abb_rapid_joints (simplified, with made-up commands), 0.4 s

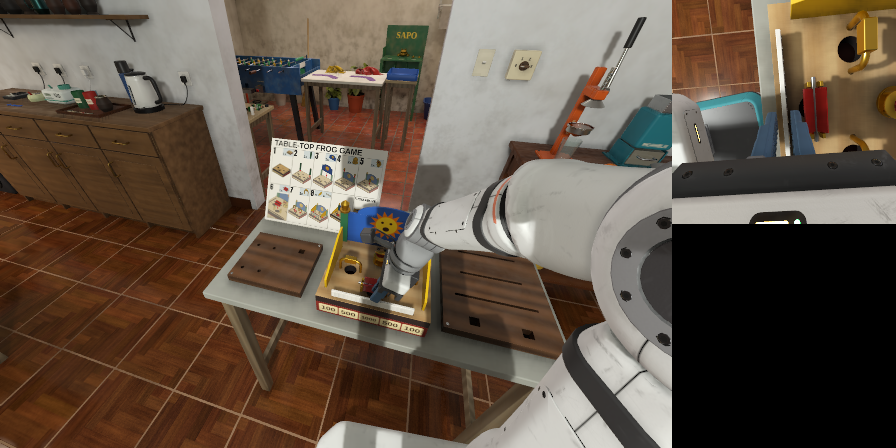R joints -10 -1 134 26 44 -91, 389 130 95, 3 32 -95, 99 -12 0, 15. Torso joints 365. Base. Camera 8 164 603, 76 12 -63, 16 -99 0
MoveAbsJ [-10.3,-1.1,134.2,26.0,44.5,-91.2], v10, fine, tool0;
g_MoveTo 14.7;
Set_torso [365.1];
Set_base [0.0,0.0,0.0];

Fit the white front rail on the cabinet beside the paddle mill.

MoveAbsJ [-8.6,-9.8,127.7,21.1,59.1,-85.1], v300, fine, tool0;
g_MoveTo 53.4;
Set_base [0.1,0.0,0.0];
